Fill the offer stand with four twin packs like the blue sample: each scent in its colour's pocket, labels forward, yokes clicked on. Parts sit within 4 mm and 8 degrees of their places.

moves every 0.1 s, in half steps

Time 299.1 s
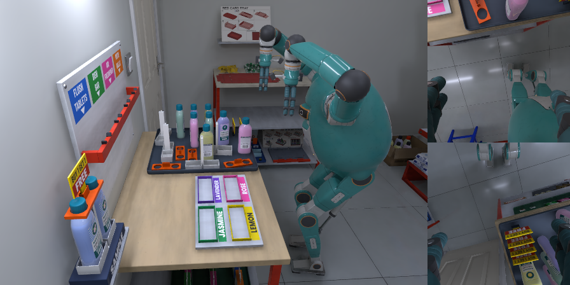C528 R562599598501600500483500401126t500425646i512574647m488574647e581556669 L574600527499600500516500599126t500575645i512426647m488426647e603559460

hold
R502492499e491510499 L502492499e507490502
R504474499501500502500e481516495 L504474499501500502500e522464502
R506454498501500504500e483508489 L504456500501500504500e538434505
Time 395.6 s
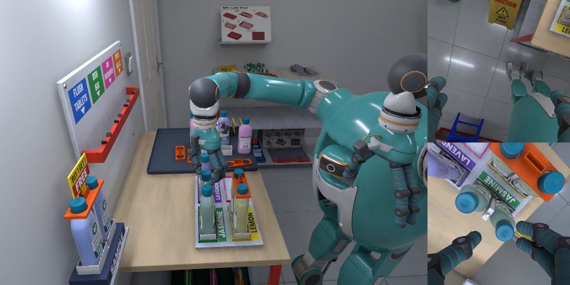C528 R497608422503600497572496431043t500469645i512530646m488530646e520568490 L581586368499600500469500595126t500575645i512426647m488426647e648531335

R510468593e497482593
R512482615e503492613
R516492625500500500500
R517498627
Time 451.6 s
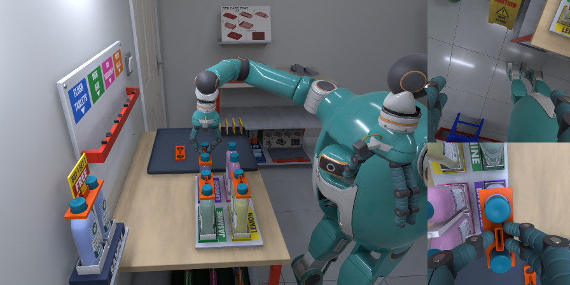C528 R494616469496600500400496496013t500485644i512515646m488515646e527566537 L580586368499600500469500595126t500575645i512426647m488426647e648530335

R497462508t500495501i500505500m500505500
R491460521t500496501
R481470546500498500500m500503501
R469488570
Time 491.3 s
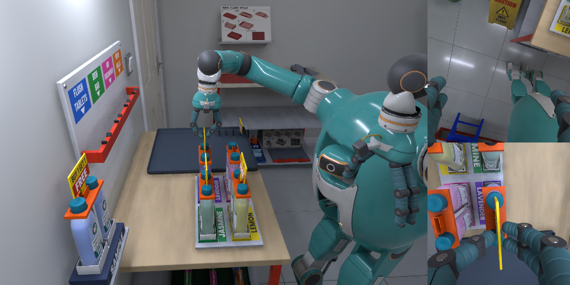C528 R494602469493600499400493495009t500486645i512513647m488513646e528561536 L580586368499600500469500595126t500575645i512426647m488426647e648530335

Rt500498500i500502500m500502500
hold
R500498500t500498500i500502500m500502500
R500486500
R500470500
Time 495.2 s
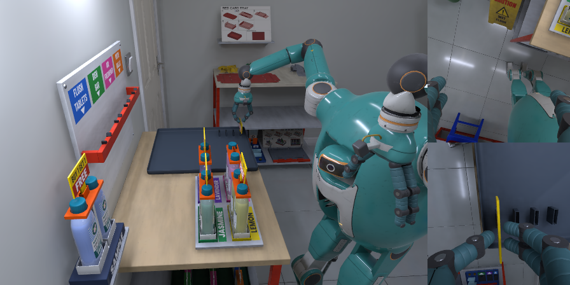C528 R535641587495600499400495494010t500486645i512513646m488514646e607556578 L580586368499600500469500595126t500575645i512426647m488426647e648531335

R499516498m500496500
R500510500t500504500i500496500m500496500
Rt500504500i500495500m500495500
Rt500504500m500495500
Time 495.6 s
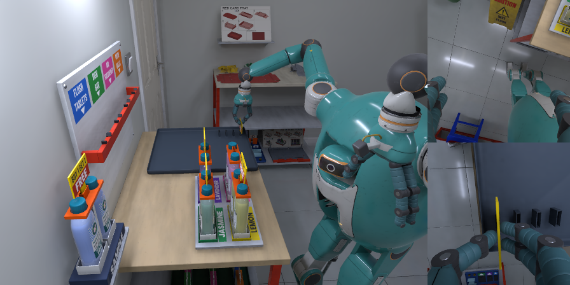C528 R535644587495600499400495494002t500490645i512509647m488509647e606556579 L580586368499600500469500595126t500575645i512426647m488426647e648531335

Rt500499500i500495500m500495500
Rt500503499i500498499m500498499
Rt500507497i500496498m500496498
R500498500t500511495i500495497m500495497
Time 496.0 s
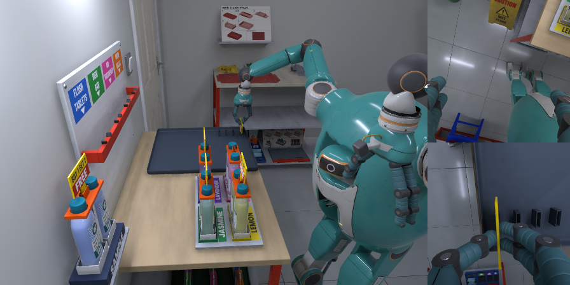C528 R535643587495600499400495494000t500490646i512507647m488507647e606556579 L580586368499600500469500595126t500575645i512426647m488426647e648531335

R500486500
R499468498t500510496i500493497m500493497
R498448490
R498432477t500509496e522496496
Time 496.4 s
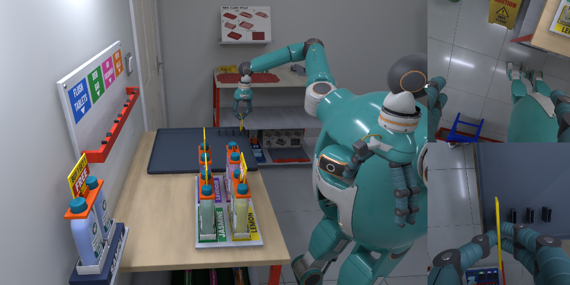C528 R535635585495600499400495494000t500492645i512508646m488507646e608555578 L580586368499600500469500595126t500575645i512426647m488426647e648531335

R493430449
R487436421
R484448397500500500500
R481454383
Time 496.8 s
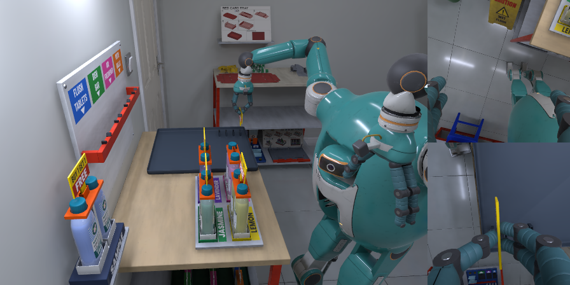C528 R532622567494600500400494494000t500492645i512508646m488507646e610554577 L580586368499600500469500595126t500575645i512426647m488426647e648530335

R480458377498500501500e464502505
R480460377e450506509
R480458377e434506506
R480458377e418506504
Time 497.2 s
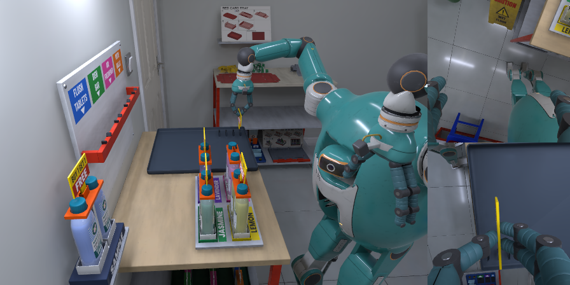C528 R529612540494600500400494494000t500492645i512508646m488507646e599554578 L581586368499600500469500595126t500575645i512426647m488426647e648530335

R480458377498500501500e401510499
R480458377e387514490
R480460377
R480460377
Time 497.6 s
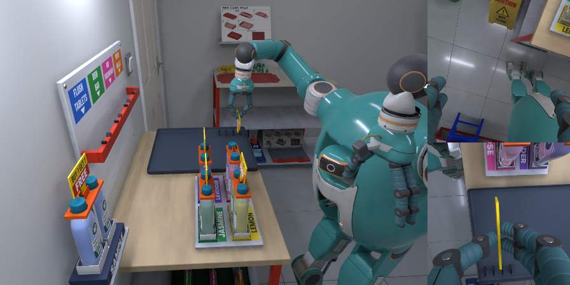C528 R526605516494600500400494494000t500492645i512508646m488507646e574557575 L581586368500600500469500595126t500575645i512426647m488426647e648531335

R480456377
R480458377e367508422
R480462377
R482468381499500503500
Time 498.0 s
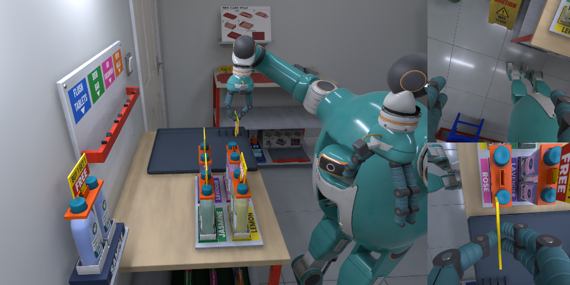C528 R521594486494600499400494494000t500492645i512508646m488507646e545559559 L581586368499600500469500595126t500575645i512426647m488426647e648530335

R486484396
R490496418
R494508451
R496516478
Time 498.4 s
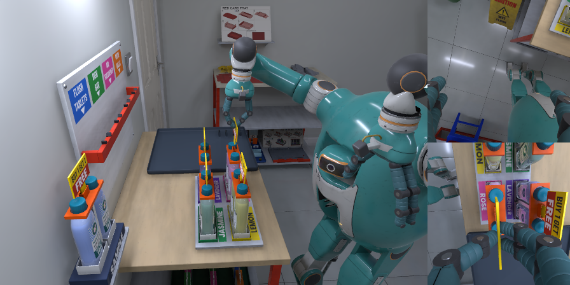C528 R520594471493600499400493494000t500492645i512508646m488507647e532559543 L580586368499600500469500595126t500575645i512426647m488426647e648530335

R498512494
hold
R500500500
hold
R500502500
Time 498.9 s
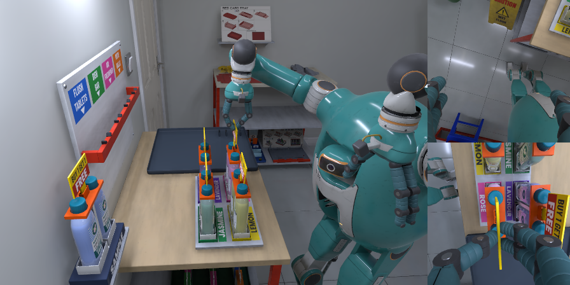C528 R519595471493600499400493494000t500492645i512508646m488507647e531560542 L581586368499600500469500595126t500575645i512426647m488426647e648530335

R498504501502502499500
R497508499
R497512499501500497500
R500516500
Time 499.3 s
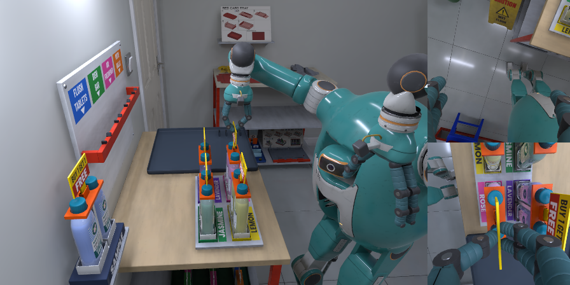C528 R519597471494600500400494494000t500492645i512508646m488507647e531560542 L580586368499600500469500595126t500575645i512426647m488426647e648530335

R500520500
R500522500
R500520500
R500516500
